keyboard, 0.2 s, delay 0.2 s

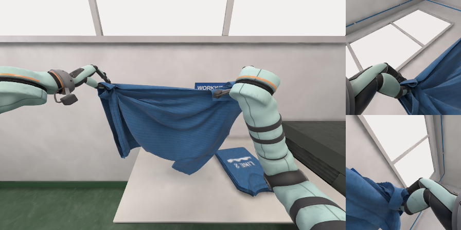R 261 74 433, 41 57 71, 28 -82 50, 0, tips 9 29 105, 18 41 105, 3 42 107. L -235 71 428, 34 57 75, -23 82 -52, 0, tips 12 -29 105, 18 -41 105, 3 -42 107. Base. Head 0 22. Camera 723, 0 41 91, 100 0 0

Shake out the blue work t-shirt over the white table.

R> w1 L> w1 B -50 0 0.1
